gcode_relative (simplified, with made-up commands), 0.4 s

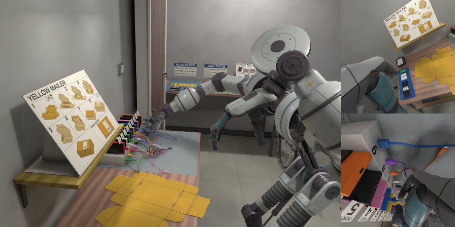R 749 -537 113, 71 64 28, 3 36 -93, 7, tips 24 39 133, 26 78 135, 9 54 93. L 458 449 479, 0 0 -100, -100 0 0, 119, tips 21 14 152, 30 -130 154, 6 -130 154. Base. Camera 730 1137 825, -9 -93 -35, -100 9 2

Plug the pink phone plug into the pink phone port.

T1 G91 G1 X-27.7 Y2.9 Z20.6 A-5.9 B6.0 C-14.0 S6.1
